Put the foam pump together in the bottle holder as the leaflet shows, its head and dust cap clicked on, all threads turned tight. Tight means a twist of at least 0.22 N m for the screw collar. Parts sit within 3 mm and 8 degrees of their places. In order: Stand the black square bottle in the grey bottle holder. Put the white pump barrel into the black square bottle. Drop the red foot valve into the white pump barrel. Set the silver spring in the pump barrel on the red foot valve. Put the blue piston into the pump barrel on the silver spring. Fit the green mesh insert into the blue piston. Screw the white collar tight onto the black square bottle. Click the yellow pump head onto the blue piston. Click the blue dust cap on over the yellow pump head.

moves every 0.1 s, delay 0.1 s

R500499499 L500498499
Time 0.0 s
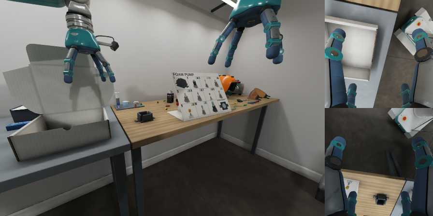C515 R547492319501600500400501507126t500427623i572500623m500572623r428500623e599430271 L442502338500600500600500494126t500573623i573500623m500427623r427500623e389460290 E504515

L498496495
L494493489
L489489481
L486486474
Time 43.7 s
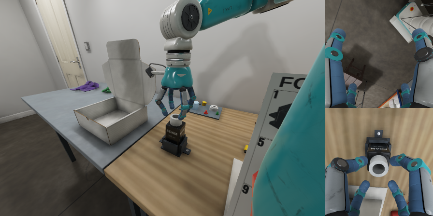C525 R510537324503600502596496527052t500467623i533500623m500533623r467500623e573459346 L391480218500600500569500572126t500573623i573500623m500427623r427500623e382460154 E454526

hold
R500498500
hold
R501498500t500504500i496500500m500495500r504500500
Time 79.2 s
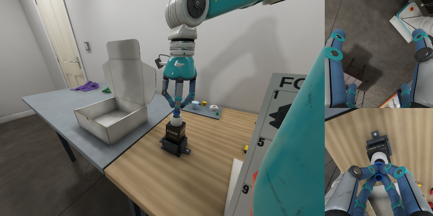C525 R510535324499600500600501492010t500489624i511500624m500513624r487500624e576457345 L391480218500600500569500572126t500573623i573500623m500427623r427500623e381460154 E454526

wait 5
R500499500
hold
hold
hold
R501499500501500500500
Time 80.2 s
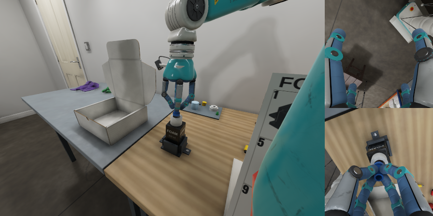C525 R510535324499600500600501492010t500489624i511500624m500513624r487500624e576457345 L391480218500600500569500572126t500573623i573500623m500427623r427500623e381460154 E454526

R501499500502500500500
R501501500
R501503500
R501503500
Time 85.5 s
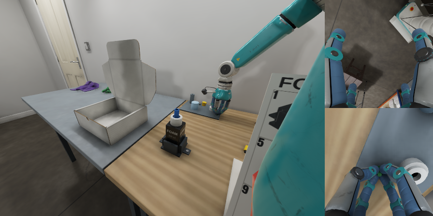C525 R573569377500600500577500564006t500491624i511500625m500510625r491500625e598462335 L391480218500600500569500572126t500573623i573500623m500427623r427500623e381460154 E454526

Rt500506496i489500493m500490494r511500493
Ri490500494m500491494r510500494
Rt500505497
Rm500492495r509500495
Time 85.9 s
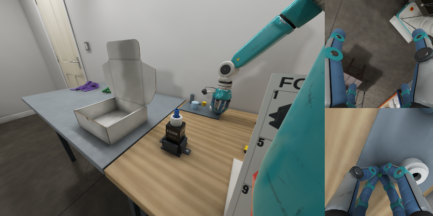C525 R573569377500600500577500564005t500491623i510500623m500510623r492500623e598462335 L391480218500600500569500572126t500573623i573500623m500427623r427500623e381460154 E454526

R501498499
R500491500
R498482501500501500500
R489475503500505500500
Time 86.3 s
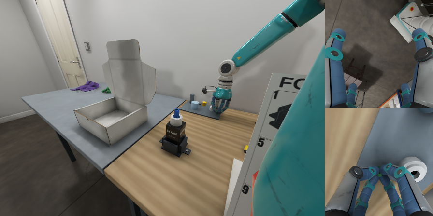C525 R573566377500600500577500563005t500491623i510500623m500510623r492500623e599462334 L391480218500600500569500572126t500573623i573500623m500427623r427500623e381460154 E454526

R478472505500508500500
R468472507500512500500
R461472509500515500500
R459472507499517500500
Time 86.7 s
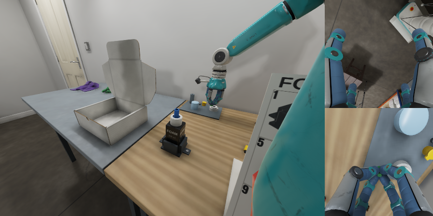C525 R562555380500600500586500552005t500491623i510500623m500510623r492500623e599459334 L391480218500600500569500572126t500573623i573500623m500427623r427500623e381460154 E454526

R458471503500518500500
R459471496500519500500
R460471489500519501500
R463471483500519501500
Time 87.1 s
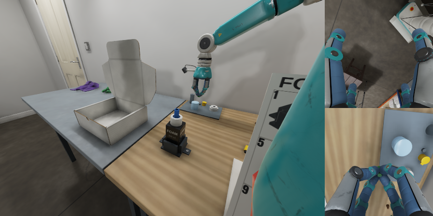C525 R542542380500600500597500523005t500491623i510500623m500510623r492500623e592458337 L391480218500600500569500572126t500573623i573500623m500427623r427500623e382460154 E454526

R465472478499519500500e490490503
R465473476499518500500e489491504
R466474477500516500500
R471478481500513500500
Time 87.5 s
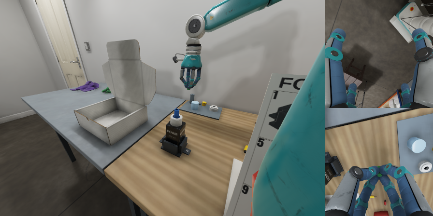C525 R528532371500600500600500500005t500491623i510500623m500510623r492500623e589455339 L391481218500600500569500572126t500573623i573500623m500427623r427500623e382460154 E454526

R474481486500510500500
R479486491499507500500
R484490494499504500500
R492494497
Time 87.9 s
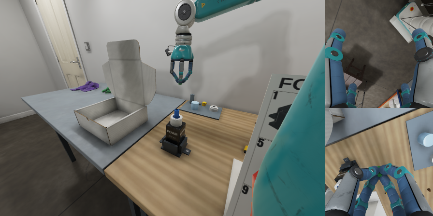C525 R517525366500600500599500486005t500491623i510500623m500510623r492500623e584454341 L391481218500600500569500572126t500573623i573500623m500427623r427500623e382460154 E454526

hold
hold
hold
R501499500 L501499500
B500501494
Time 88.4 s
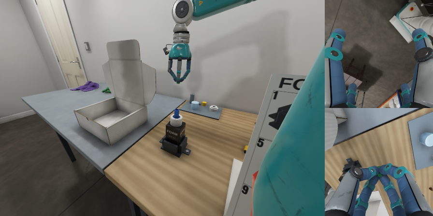C525 R516524366500600499599500486005t500491623i510500623m500510623r492500623e582454342 L391481218500600500569500572126t500573623i573500623m500427623r427500623e382460154 E454526

B499501484
B499501471
R503498499501501501500 L502498499 B499500461
B499499451
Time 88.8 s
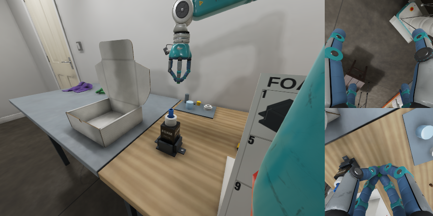C525 R516524366500600500599500486005t500491623i510500623m500510623r492500623e580454343 L391481218500600500569500572126t500573623i573500623m500427623r427500623e382460153 E454526

R501500500500500500500 L500499502 B499497442
B499496434
R501499500 B499495428
B499492425
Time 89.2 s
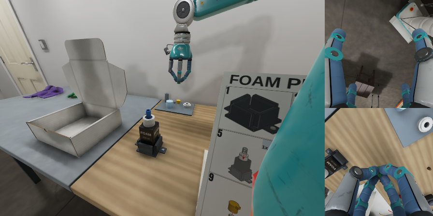C525 R517524366500600500599500485005t500491623i510500623m500510623r492500623e583454341 L391481219500600500569500572126t500573623i573500623m500427623r427500623e381460155 E454526

B499490421
L500499501 B498488420
B498486421
B499483423
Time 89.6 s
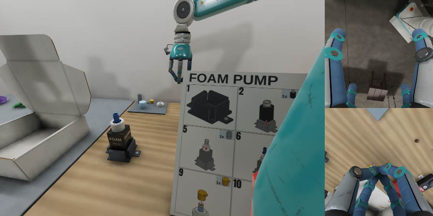C525 R517524366500600500599500485005t500491623i510500623m500510623r492500623e583454341 L391481219500600500569500572126t500573623i573500623m500427623r427500623e381460155 E454526

R501499501 B500481427
B501479436
B501478445
Rm501491496r508500496 L500499499 B500475460
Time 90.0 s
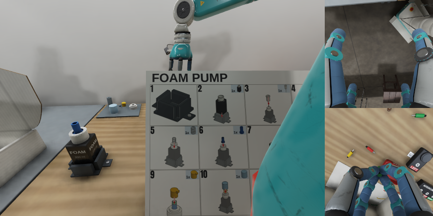C525 R517524366500600500599500485005t500491623i510500623m500510623r492500623e583454341 L391481219500600500569500572126t500573623i573500623m500427623r427500623e381460155 E454526

R498499499m501491496 B500474471
R499498499m501491496 B499473475
Rm501491495 L501499499 B499472488
Rm501491495
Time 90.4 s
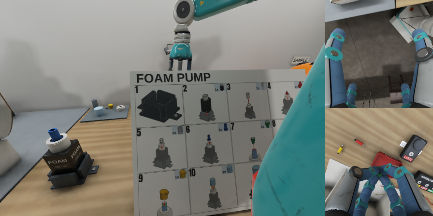C525 R517524366500600500599500485005t500491623i510500623m500510623r492500623e583454341 L391480219500600500569500572126t500573623i573500623m500427623r427500623e381460155 E454526

R500498499m501491495 L501499498
Rm501491495
Rm501491495
Rm501491495
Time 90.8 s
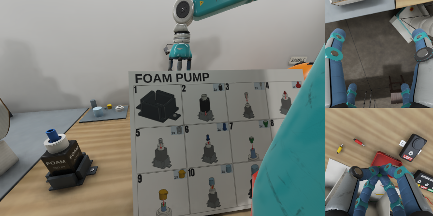C525 R516524366500600500599500485005t500491623i510500623m500510623r492500623e582454341 L391481218500600500569500572126t500573623i573500623m500427623r427500623e381460155 E454526

Rm501491495
Rm501491495
Rm501491495
Rm501491495
